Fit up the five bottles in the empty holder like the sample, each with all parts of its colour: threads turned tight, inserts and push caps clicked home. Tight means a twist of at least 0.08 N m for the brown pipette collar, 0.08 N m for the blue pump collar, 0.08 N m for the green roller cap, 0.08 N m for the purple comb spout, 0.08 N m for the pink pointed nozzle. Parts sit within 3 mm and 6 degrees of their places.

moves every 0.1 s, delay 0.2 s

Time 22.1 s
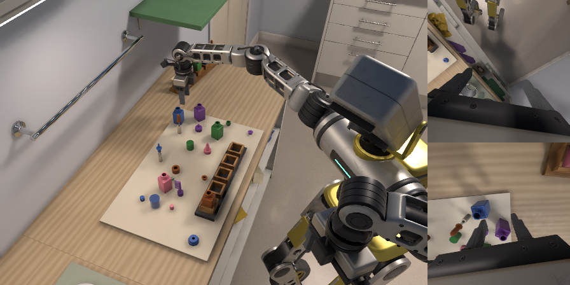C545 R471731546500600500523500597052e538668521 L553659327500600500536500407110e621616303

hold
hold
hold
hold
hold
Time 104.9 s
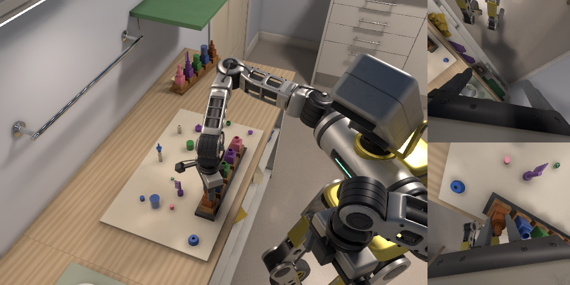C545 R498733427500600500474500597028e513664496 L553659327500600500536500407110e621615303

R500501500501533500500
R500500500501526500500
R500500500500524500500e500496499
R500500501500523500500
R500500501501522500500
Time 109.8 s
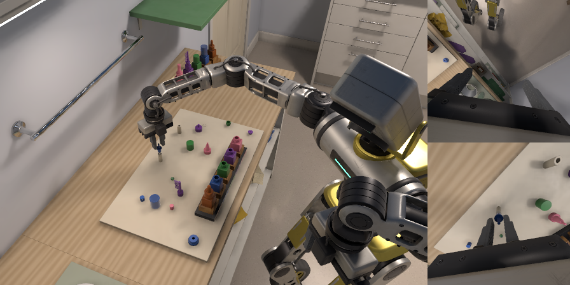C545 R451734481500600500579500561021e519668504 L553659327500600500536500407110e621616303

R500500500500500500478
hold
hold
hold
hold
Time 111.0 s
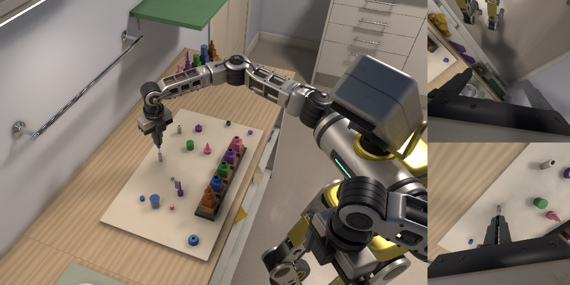C545 R451728481500600500579500561004e519666504 L553659327500600500536500407110e621616303

R537482473
R544486468
R547488465
R548488465
R548489465
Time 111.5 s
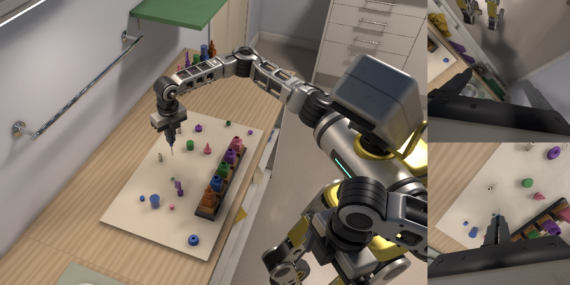C545 R467717469499600501579500561004e526663511 L553659327500600500536500407110e621616303

R547489465499501499500
R546490466e499492498
R543492468
R533498475
R522504484
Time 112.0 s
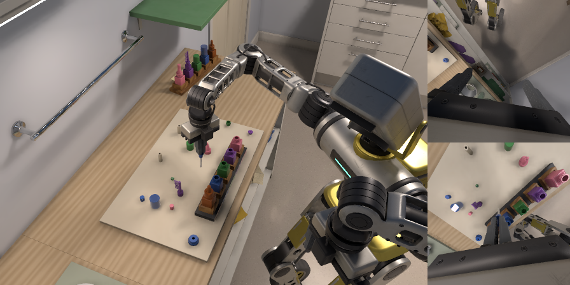C545 R493710451499600500580501561004e528661513 L553659327500600500536500407110e621616303

R511504492
hold
hold
hold
hold
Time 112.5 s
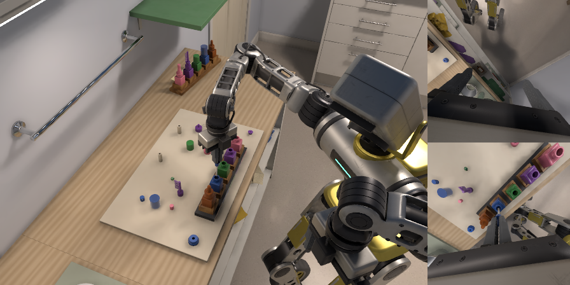C545 R504710443500600500580500561004e526660512 L553659327500600500536500407110e621616303

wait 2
R500506499
R500512499
R500515500
R500515500
R500514500
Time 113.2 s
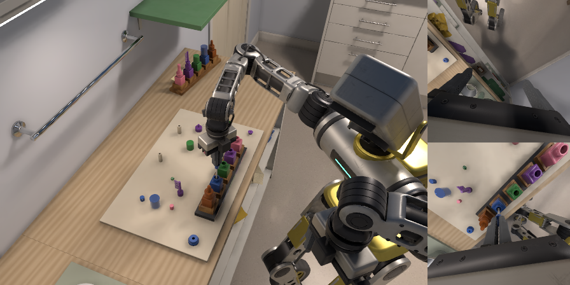C545 R504714443500600500580500561004e526661511 L553659327500600500536500407110e621616303

R500514500
R500514500
R500515500
R500515500
R500514500
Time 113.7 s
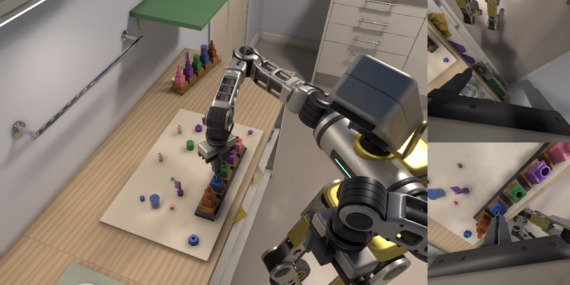C545 R504722443500600500580500561004e526663511 L553659327500600500536500407110e621616303

R500513500
R500512500
R500507500
hold
hold
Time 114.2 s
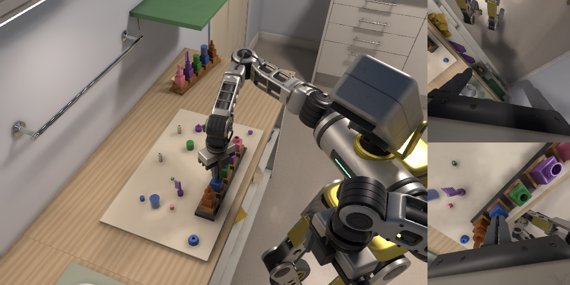C545 R504729443500600500580500561004e525665511 L553659327500600500536500407110e621616303

R500501501500500500514
hold
hold
hold
hold
hold
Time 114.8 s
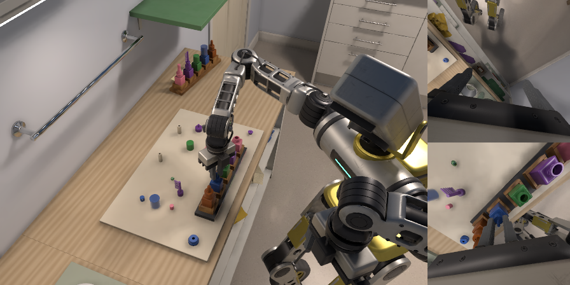C545 R504729443500600500580500561018e525666511 L553659327500600500536500407110e621616303

R500488500
R500476498500499500531
R497473490500493500500
R493476481501485500500e485486483
R488484469501477500500e477484472
R485492461500470500500
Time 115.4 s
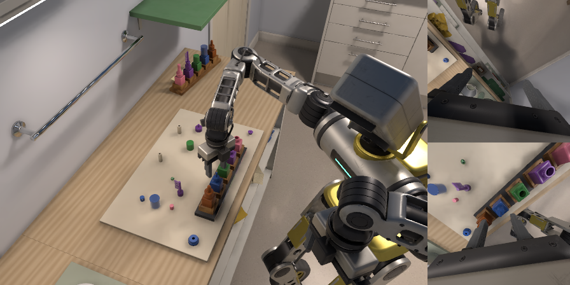C545 R503720440500600500575500567049e524663510 L553659327500600500536500407110e621616303

R483497457500467500500
R483500457500467500500
R483503457499467500500
R484508458499467500500
R485517461500467500500
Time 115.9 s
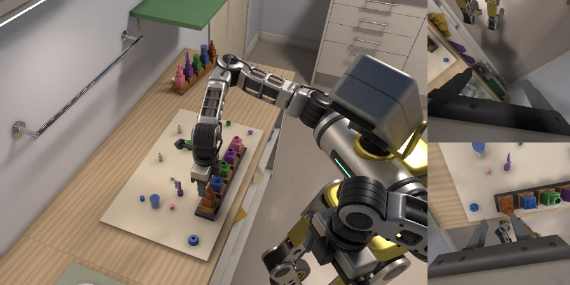C545 R494717418500600501525499597049e511658490 L553659327500600500536500407110e621616303

R487526466500467500500
R489535474499467501500
R492540482499467501500e495516479
R495541489499467500500
R497537494499469500500
